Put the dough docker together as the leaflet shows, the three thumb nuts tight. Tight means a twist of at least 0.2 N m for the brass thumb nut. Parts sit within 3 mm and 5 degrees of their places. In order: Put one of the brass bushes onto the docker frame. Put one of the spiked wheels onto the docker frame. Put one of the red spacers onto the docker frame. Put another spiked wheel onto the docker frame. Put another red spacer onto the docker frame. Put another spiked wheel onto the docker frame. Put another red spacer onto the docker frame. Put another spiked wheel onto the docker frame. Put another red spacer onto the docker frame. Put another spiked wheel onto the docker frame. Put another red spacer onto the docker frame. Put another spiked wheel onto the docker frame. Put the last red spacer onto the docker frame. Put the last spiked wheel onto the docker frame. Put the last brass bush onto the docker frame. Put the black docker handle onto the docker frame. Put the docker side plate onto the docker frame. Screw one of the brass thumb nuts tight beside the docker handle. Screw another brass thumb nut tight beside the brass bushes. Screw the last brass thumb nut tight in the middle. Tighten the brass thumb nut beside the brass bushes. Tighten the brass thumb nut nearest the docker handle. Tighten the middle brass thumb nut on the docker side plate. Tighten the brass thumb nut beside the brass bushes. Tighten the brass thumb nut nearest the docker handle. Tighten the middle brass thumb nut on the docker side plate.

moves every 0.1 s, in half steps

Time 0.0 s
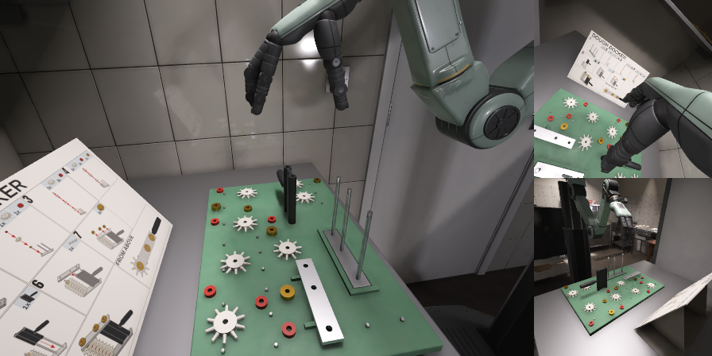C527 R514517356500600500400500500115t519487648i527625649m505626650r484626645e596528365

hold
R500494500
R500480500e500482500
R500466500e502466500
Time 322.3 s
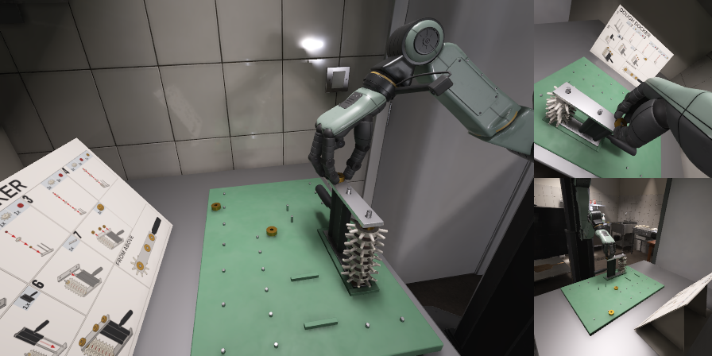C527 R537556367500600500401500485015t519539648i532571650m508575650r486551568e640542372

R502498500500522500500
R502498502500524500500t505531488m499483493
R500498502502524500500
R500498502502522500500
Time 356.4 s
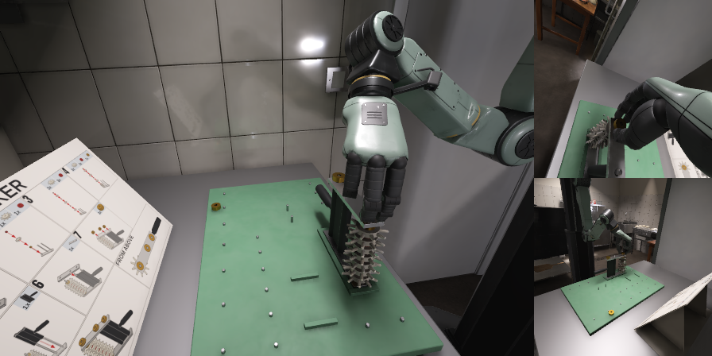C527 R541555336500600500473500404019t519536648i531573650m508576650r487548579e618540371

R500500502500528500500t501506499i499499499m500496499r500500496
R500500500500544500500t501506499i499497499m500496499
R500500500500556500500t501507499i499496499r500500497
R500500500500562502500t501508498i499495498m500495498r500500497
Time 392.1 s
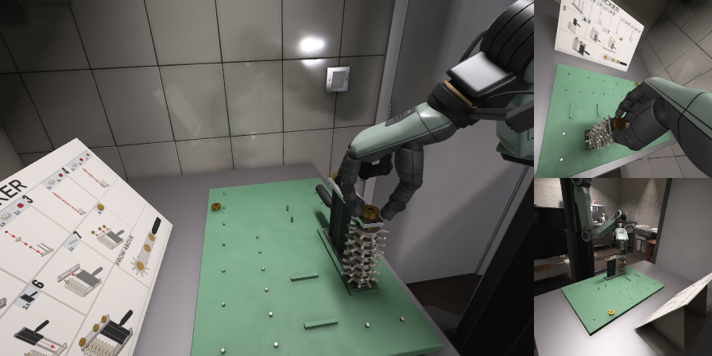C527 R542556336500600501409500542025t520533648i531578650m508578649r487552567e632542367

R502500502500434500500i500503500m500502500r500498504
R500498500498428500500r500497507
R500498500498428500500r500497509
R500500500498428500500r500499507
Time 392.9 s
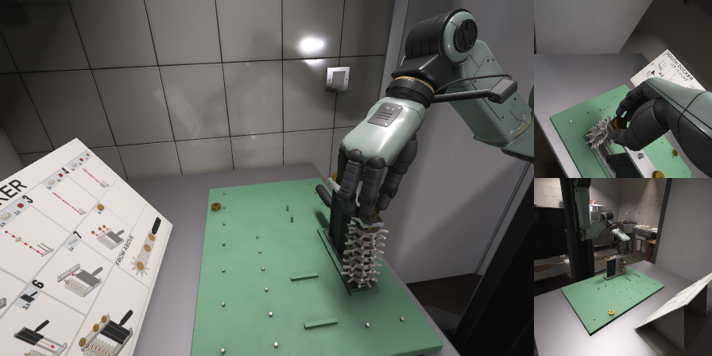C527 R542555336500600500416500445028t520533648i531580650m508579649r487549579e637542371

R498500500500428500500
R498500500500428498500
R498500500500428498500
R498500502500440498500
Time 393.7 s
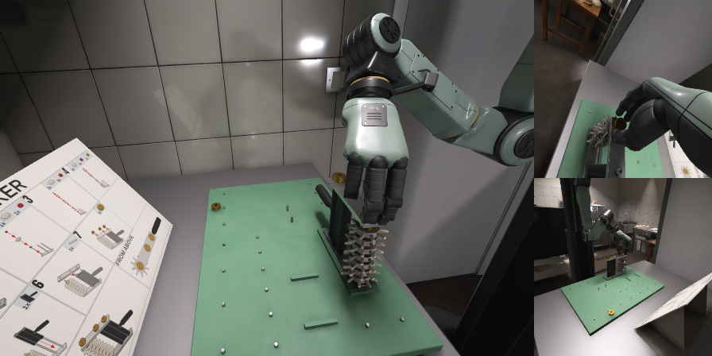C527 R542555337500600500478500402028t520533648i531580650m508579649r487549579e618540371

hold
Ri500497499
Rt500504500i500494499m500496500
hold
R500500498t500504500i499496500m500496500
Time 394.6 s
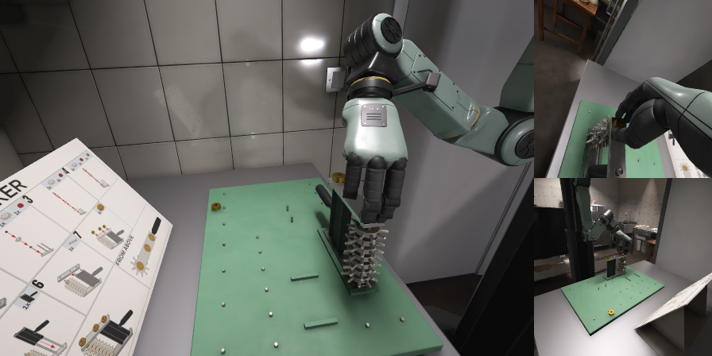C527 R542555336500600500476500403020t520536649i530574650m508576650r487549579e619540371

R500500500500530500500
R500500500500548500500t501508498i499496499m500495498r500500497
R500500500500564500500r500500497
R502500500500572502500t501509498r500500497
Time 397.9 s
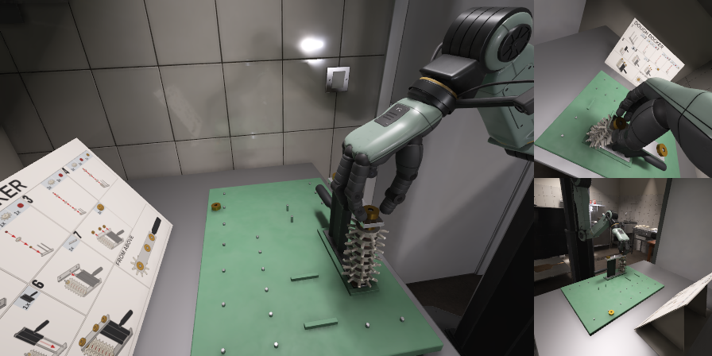C527 R542556336501600501402501482027t520533649i530579650m508580650r487548577e639542372

R500500500498430500500
R500500500500430500500r500500502
R498500502500430500500
R498500502498428500500
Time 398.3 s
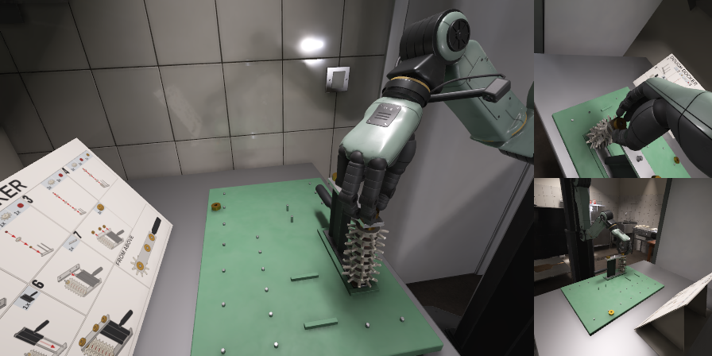C527 R542555336500600501424500435027t520533649i530579650m508580650r487548580e634542371

R500500500498428498500
R500500500500428498500
R498500500500440498500
R498500502500456498500
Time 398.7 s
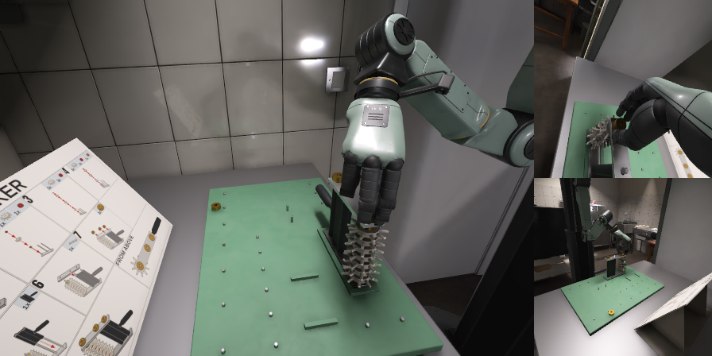C527 R542555336500600500462500407028t520533649i530579650m508580650r487548580e621541371

R500500500500474500500
R502498500500490500500
R502498500
hold
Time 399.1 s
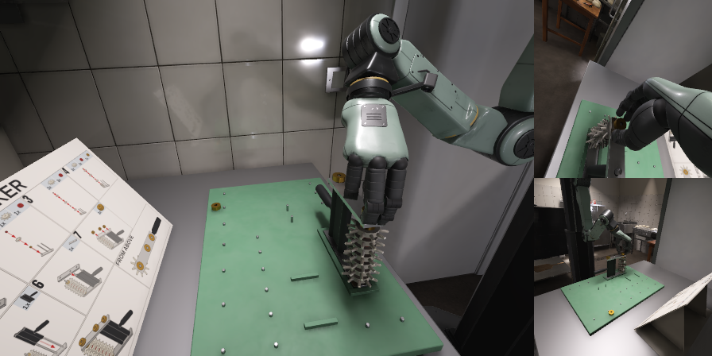C527 R542555336500600500478500402028t520533649i530579650m508580650r487548580e618540371

Rt500501500i500499500m500499500
Rt500505500i500496500m500495500
Ri500495500
R500502500500502500500t500505500i500495500m500495500
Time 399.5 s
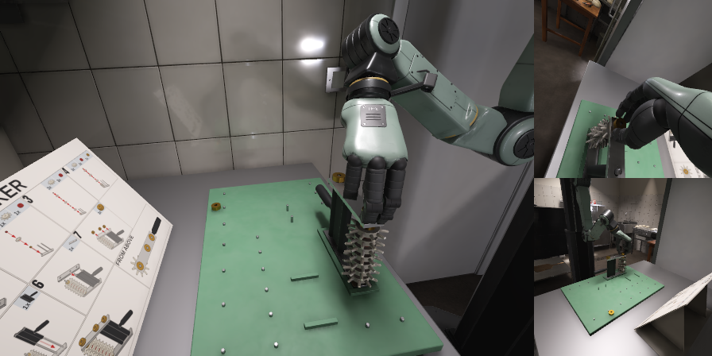C527 R541555336500600500478500402021t520536649i530576650m508576650r487548580e618540371

R500502500500504500500t500499500i500495500m500499500
R500500500500504500500t500503499i500499499m500498499
R500500500500506500500t501508498i500498499m500496498r500501498
R500500500500514500500t501510497i499497498r500500496
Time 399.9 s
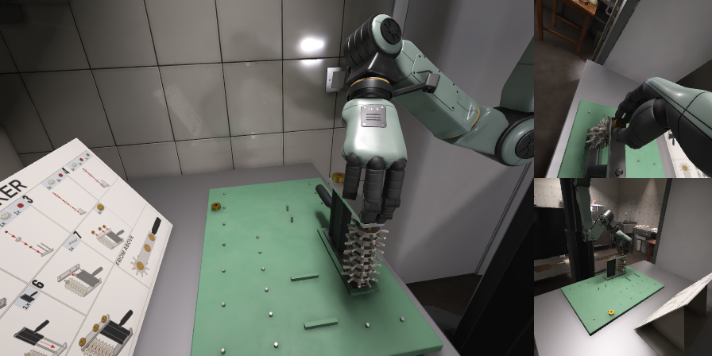C527 R541556336500600500475500403019t519536649i531574650m508575650r487548579e619540371

R500500500500526500500
R500500498500542500500t501509498i499496499m500496499r500500496
R502500498500556500500r500500497
R502500500500562500500t501510498m499495498r500500497
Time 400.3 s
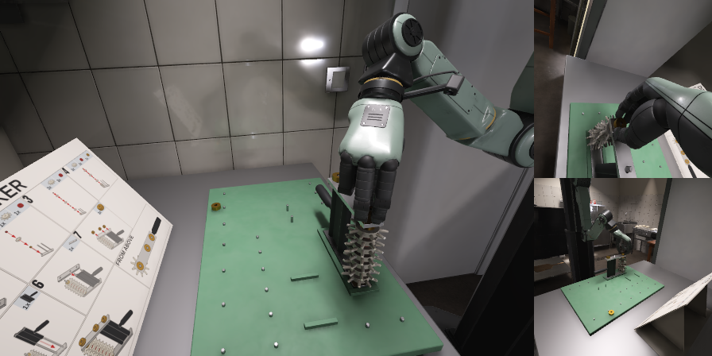C527 R541556336501600500447500415018t519537648i531574650m508574650r487548574e627542371

R500500500500564500500t501512497i499495499r500501497
R500500500502564502500t502512497m500494498r500501497
R500500500502564502500r500501497
R500500500500564502500t501512497i499494498r500501497
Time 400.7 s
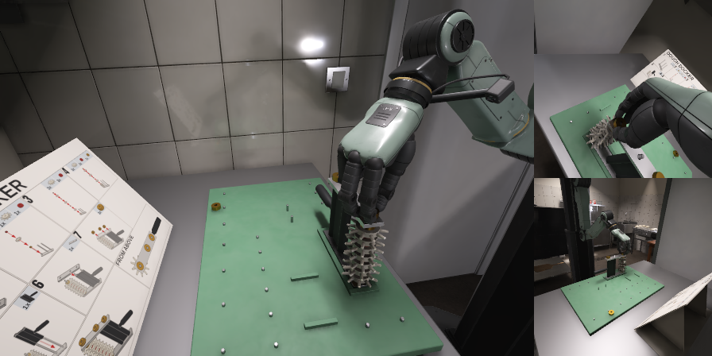C527 R541556336500600500413501450017t520538649i531574650m508574650r487549570e637542371

R500500500500564500500
R500500500500564500500
R500500500500564500500r500502499
R500500500502564500500
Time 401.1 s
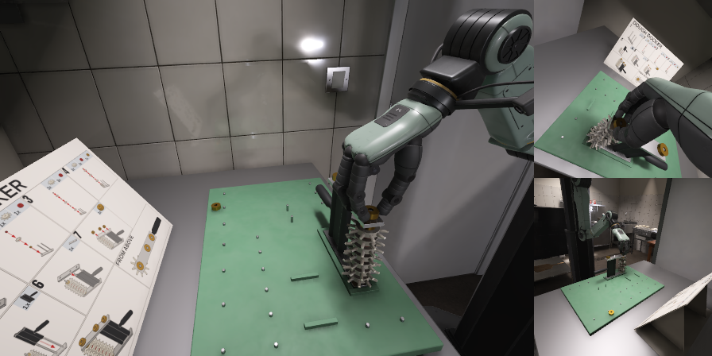C527 R542556336500600499400500497017t520538649i531574650m508574650r487551568e639542372

R500500500502564500500
R500500500500564500500
R500500500500562500500
R498500500500552500500
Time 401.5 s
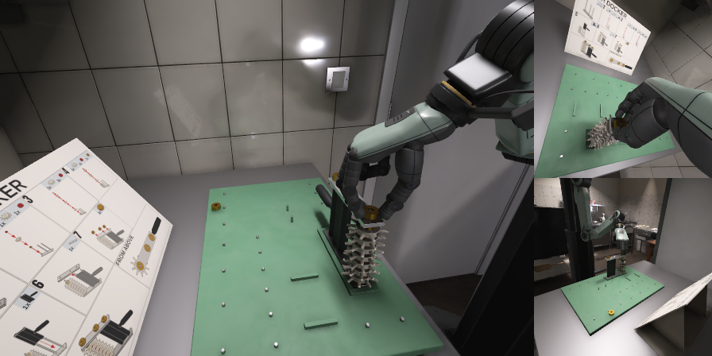C527 R542556336500600500410500544017t520538649i531574650m508574650r487552568e633542368

R498500500500538500500
R500500502502522498500
hold
hold
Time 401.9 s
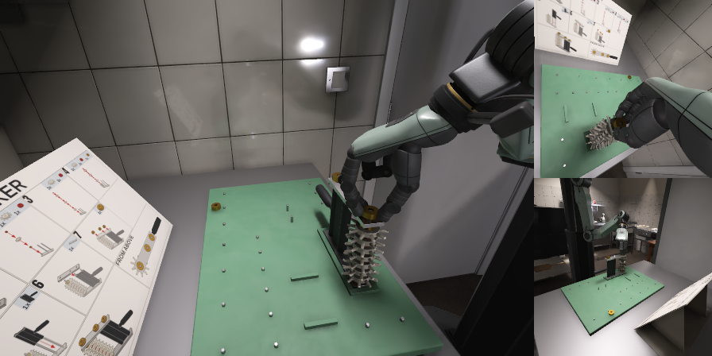C527 R541556336500600500420500560017t520538649i531574650m508574650r487552568e629542364

Rt501510497i499495499m499495498
Rt500504499i500498499m500498499
R500500502500498500500t499500500i500501500m501500500
Rt500499500m500501500
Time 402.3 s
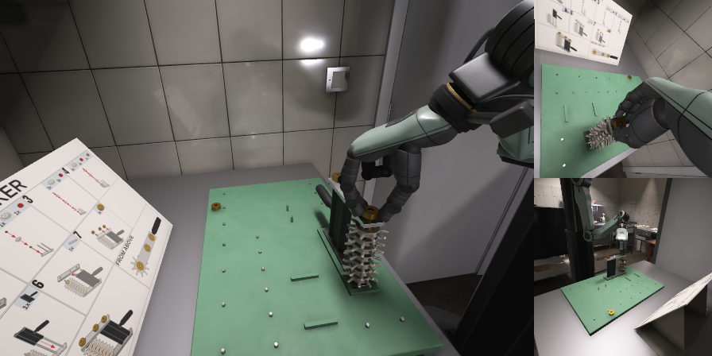C527 R541556336500600500420500559019t520537649i531575650m509575650r487552568e629542364

R500498500500496500500m500501500
R500500500500492500500t500499500i500501500m500502500
R502500500500480500500t500498500i500502500m500503500
R502500500498466500500t500496500i500504500m500504500
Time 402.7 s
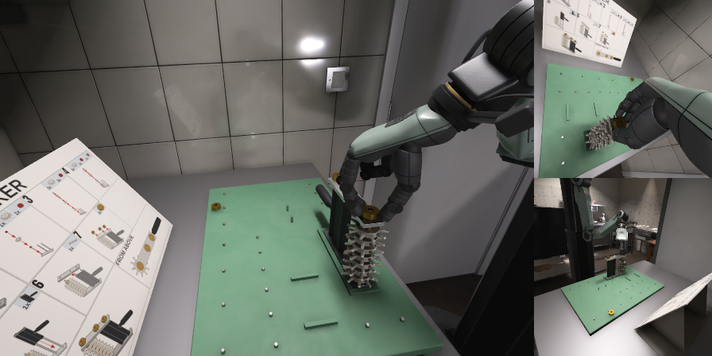C527 R541556336500600501415500553023t520535649i531576650m509577650r487552568e630542366

R500498500498450500500t500497500
R500500502500436500500t500499500i500501500r500499502
R500500502500428502500r500498506
R500500500498426502500i499500500r500499506
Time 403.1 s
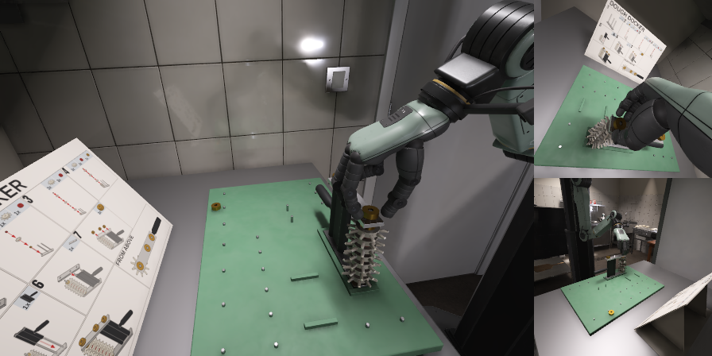C527 R541556336501600501401500510028t520532649i531579650m508580650r487551570e637542371

R500500500498428500500i500501500r500499507
R500500500500430500500r500499506
R500500500500430500500r500498505
R500500502498430500500
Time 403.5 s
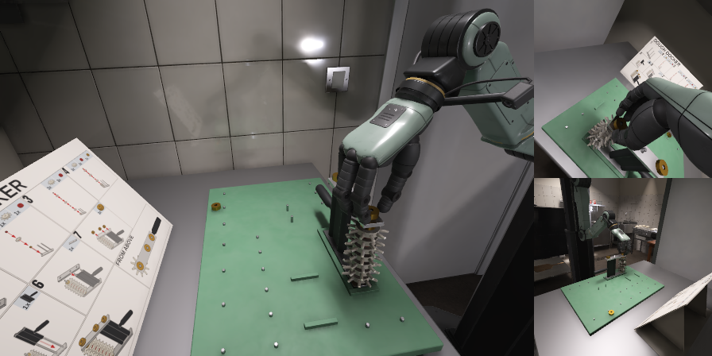C527 R542556336500600501407501463028t520532649i531580650m508580650r487549578e638542372

R498500502498430500500
R498500500498428500500
R498500500500428498500
R500500502500428498500
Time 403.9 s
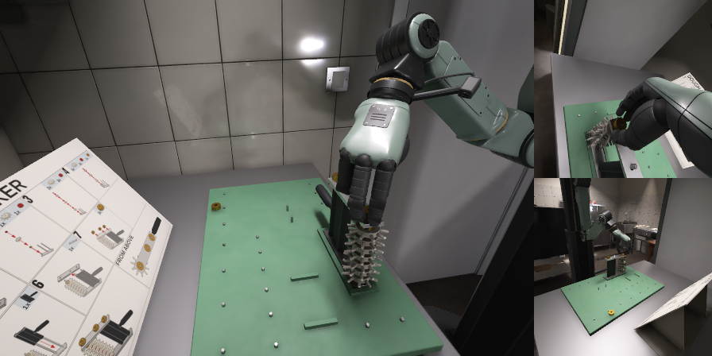C527 R541556336500600500445500416028t520532649i531580650m508580650r487548579e628542371

R500500502500440498500
R498500500500456498500
R500498500500474498500
hold
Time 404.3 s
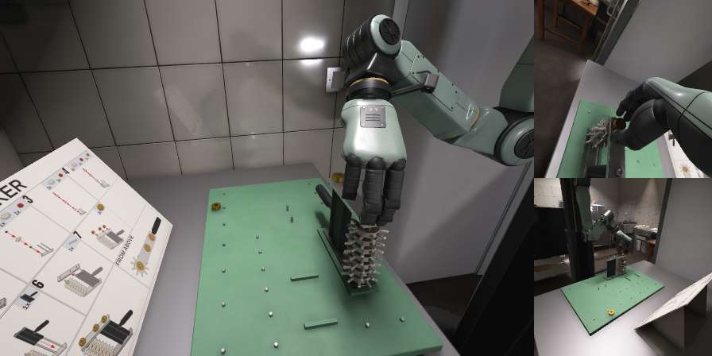C527 R541556336500600500477500403028t520532649i531580650m508580650r487548579e618540371

hold
hold
R500502500t500502500i500499500m500498500
Rt500505500i500496500m500495500
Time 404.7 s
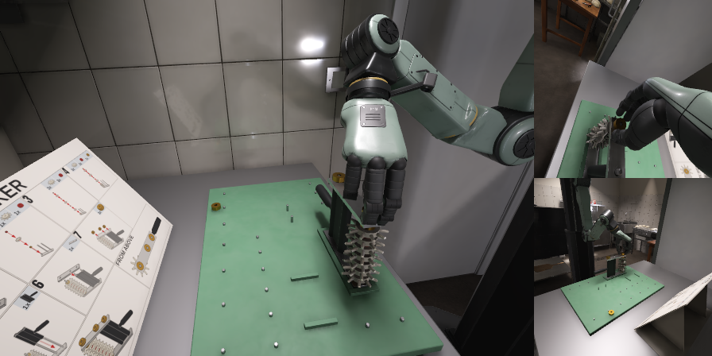C527 R541556336500600500478500403027t520533649i531580650m508579650r487548579e618540371

R500500500500502500500t500506500i500495500m500494500
R500500500t500505500i500495500m500494500
R500500500500504500500t500500499i500495500m500499499
R500500500500508500500i500495500
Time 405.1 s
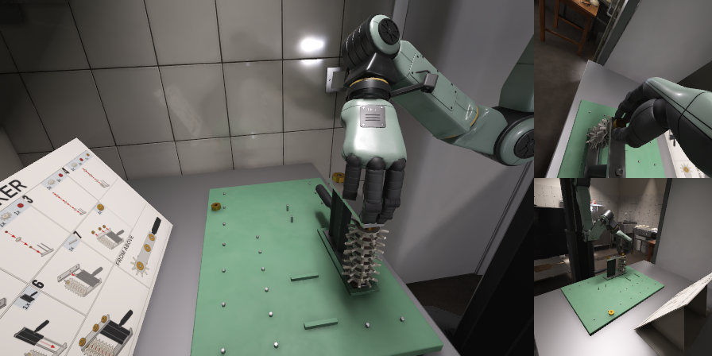C527 R541556336500600500476500403020t520536649i531574650m509575651r487548579e618540371

R500500500500518500500t500505499i500499500m499496499
R500500500500532500500t501511498i499499499m499494499r500500498
R502500500502550502500t501513497i499498498m500493498r500500496
R502500500502566502500i499497499m500494498
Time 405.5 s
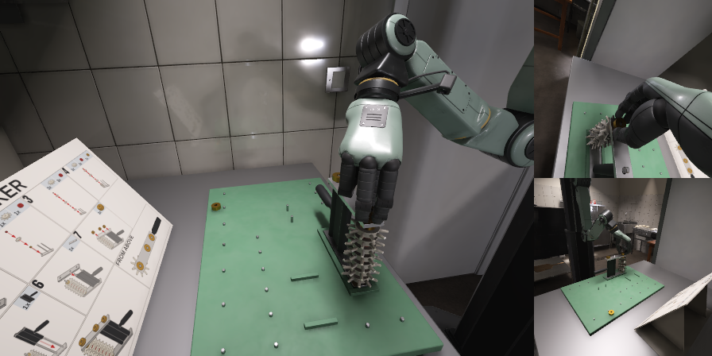C527 R541556336500600500453500412018t519537649i531574650m508575650r487548577e625541371

R502500500500572500500t501512497i499496498m500493497r500500496
R502500500500572500500t501512497i499495499r500500497
R500500498500572502500t502514497i499494499m499492497r500500497
R500500500500570502500i499494499r500501497
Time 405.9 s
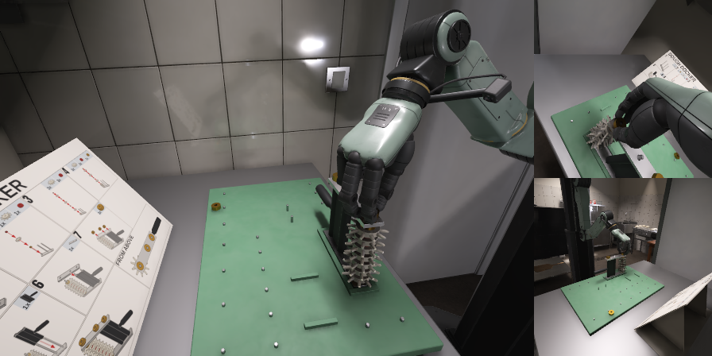C527 R542556336501600500418501443017t519538649i531574650m508575650r487548573e637542371

R502500500500558502500i499495498r500501497
R500500500500540502500i499494498m500492497r500501497
R498500500500522500500
Rr500501498
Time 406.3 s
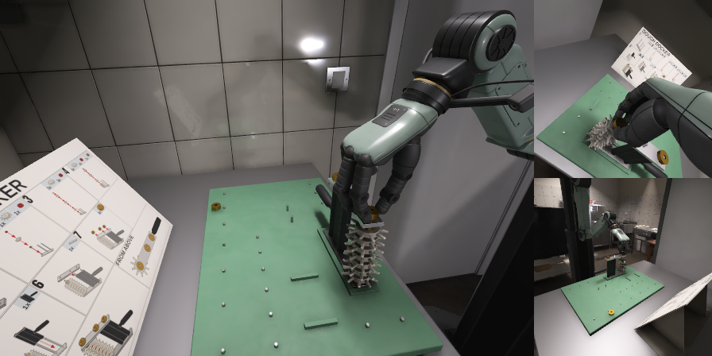C527 R541556336500600499402500479016t519538649i531574650m508574650r487550569e640542372

R500500500
hold
Rt502510498i499495499m500494498r500501499
Rt501503499i500498499m500498499r500501500
Rt500499500i500501500m500501500r500500501
R500500500502498500500r500499501
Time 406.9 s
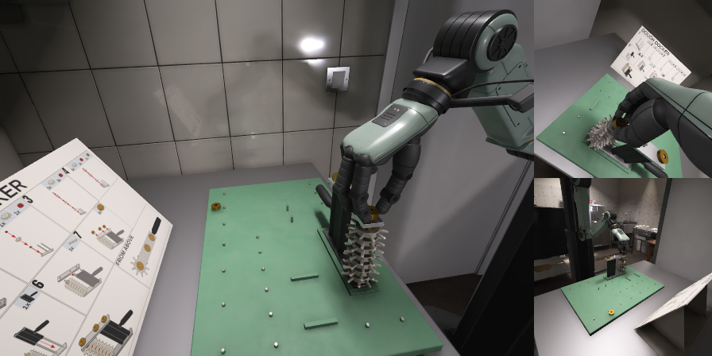C527 R541556336500600500402500479018t518537649i532574650m508575650r487551568e640542372

R500500500502496500500i500501500m500501500
R500500500500496500500t500499500i500501500m500501500
R500500500498494500500t500497500i500503500m500503500
R500500500500482500500t500494500i499506500m500505500r500499503
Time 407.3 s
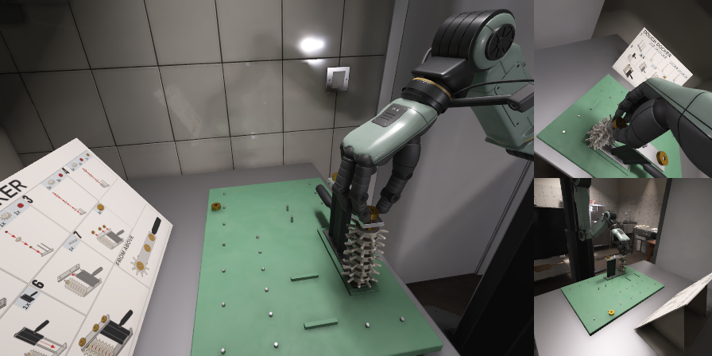C527 R541556336500600500403500476022t518535649i531576650m508577651r487550569e640542372

R500500500500466500500t501496500i499504500r500499506
R500500500500450500500t501499500m500501500r500499507
R500500502500436500500i500499500r500499507
R500500500500430498500m500499499
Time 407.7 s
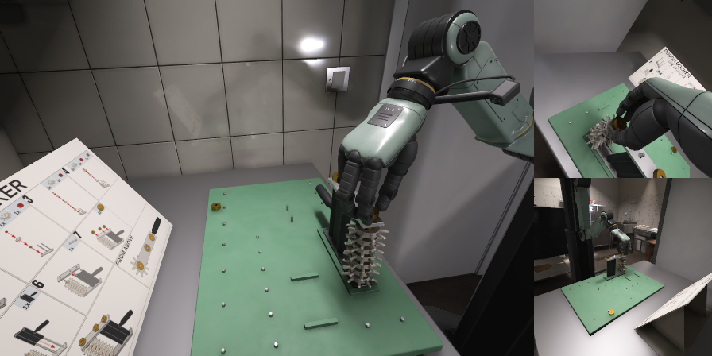C527 R542556336500600501418500443029t519532649i531580650m508580651r487549576e636542371

R498500500500428498500r500500503
R498500500498428500500
R498498500498430500500
R500498502500444498500
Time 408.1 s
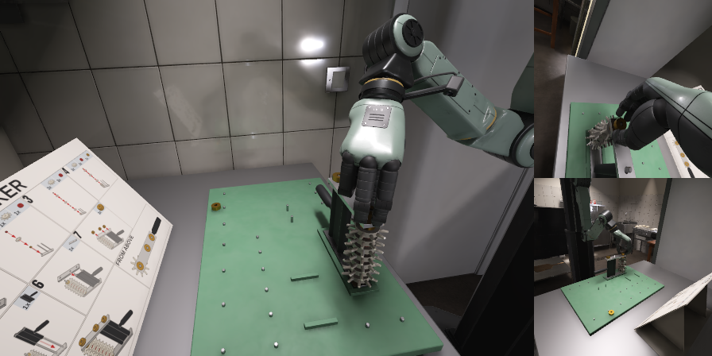C527 R541556336499600500454500411028t519532649i531579650m508580650r487549579e624541371

R500500502500460498500
R500500500500478498500
hold
hold
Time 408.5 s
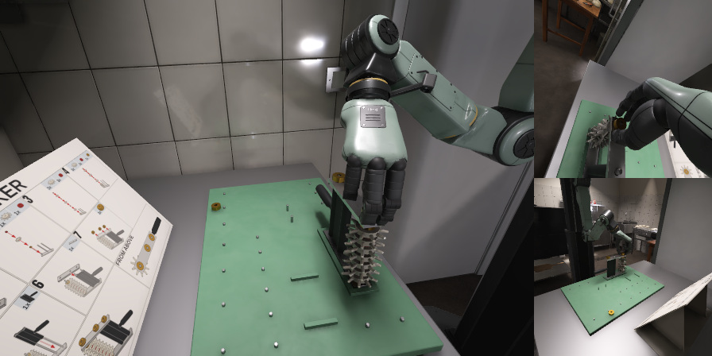C527 R541556336500600500478500402028t519532649i531579650m508580650r487549579e618540371

hold
Rt500505500i500496500m500497500
Rt500507500i500495500m500496500
R498500498i500494500m500496500
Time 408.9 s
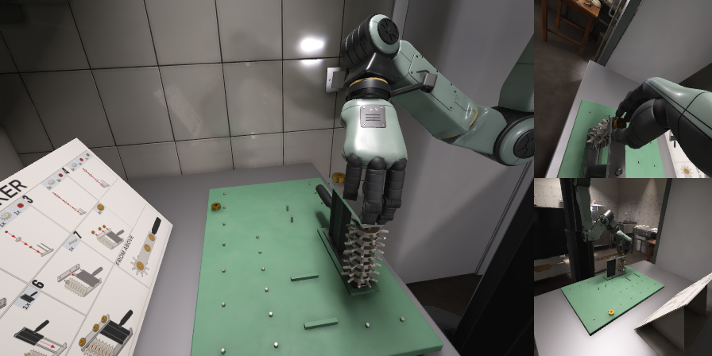C527 R541556336500600500478500402022t519536649i531576650m508577650r487549579e618540371

R498500498500502500500t500501499i500494500m500495500
Ri500499500
R500502500500504500500t501509498i499496499m500498499
R500502500500506500500t502523494i498491497m500494497r500500497
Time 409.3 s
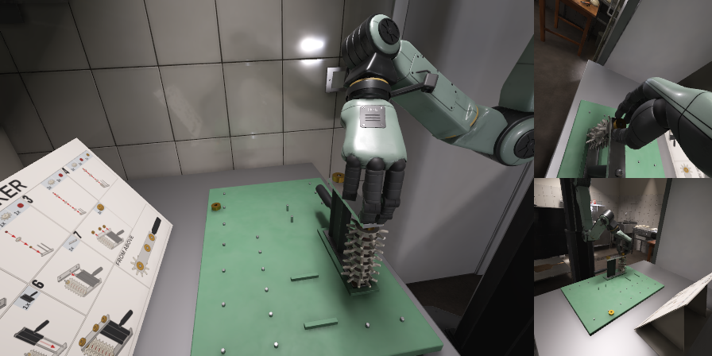C527 R541556336500600500477500403020t519535649i531574651m508574650r487549579e618540371

R500500502500510500500t503533489i498486495m500489495r500500496
R500500500500516500500t503532488i498485494m500488494
R500500498500520502500t504533488i497484494m499486494r500500497
R502500498500522502500t504532487m499485493r500500497
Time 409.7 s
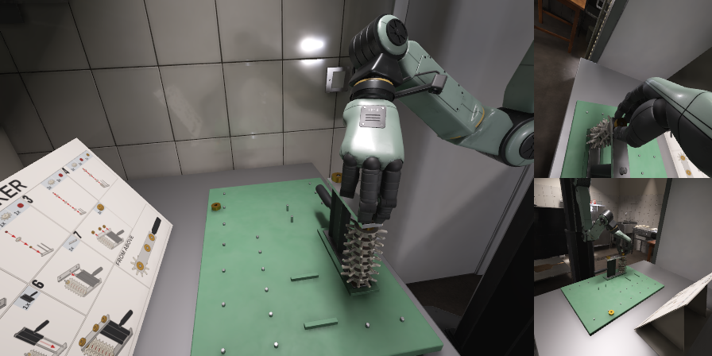C527 R541556336500600500465500406016t519539649i531572650m508575650r487549575e622541371

R500500500500524500500t504533487r500500497
R500500500500522500500r500501497
R500500500500522500500m499484493r500501497
R498500502500522500500
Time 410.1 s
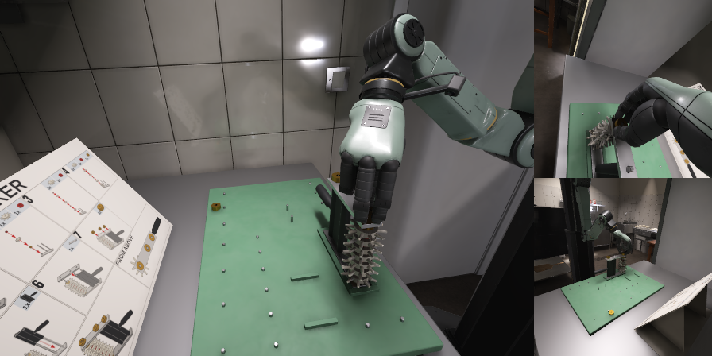C527 R541556336500600500450500414015t519540649i530572650m508576650r487549571e626542371

R500500502500522500500r500501497
R500500502502524500500
R500500502502524500500
R500500502500522500500r500501499
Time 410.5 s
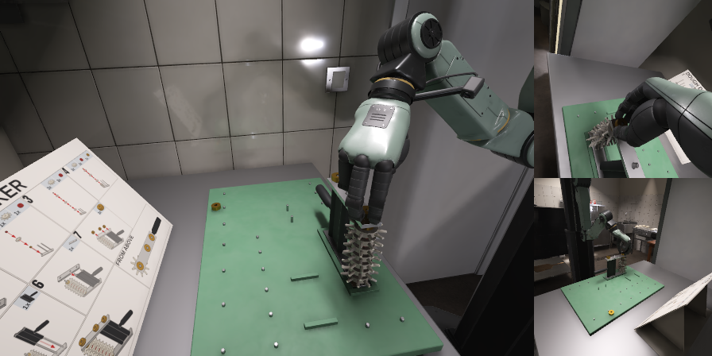C527 R541556336500600500437500422015t519540649i530572650m507576650r487550568e630542371

R500500502500522500500
R500500502500522500500
R500500502500524500500
R500500502500524500500
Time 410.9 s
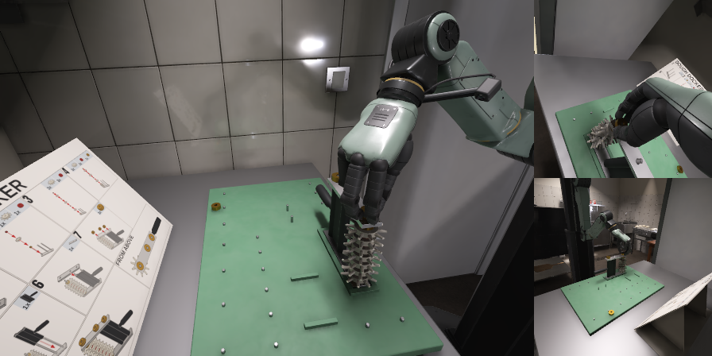C527 R541556336500600500425500434015t519540649i530572650m507576650r487551568e634542371

R500498504500522500500
R498500504500522500500
R500500502502522500500
R500500502502524500500
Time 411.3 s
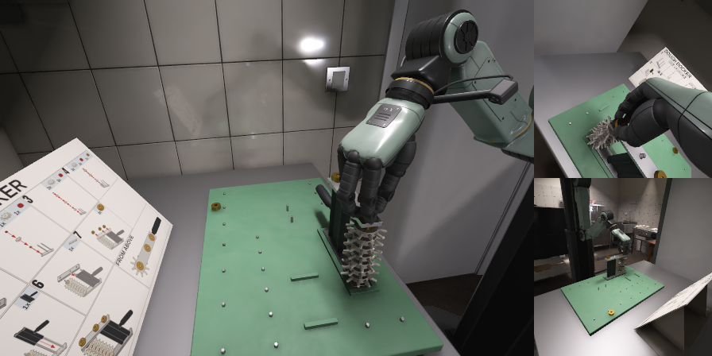C527 R541556336500600500415500448015t519540649i530572650m507576650r487551568e637542371

R500500502500524500500
R500500504500522500500
R500500504500522500500
R498500502500524500500
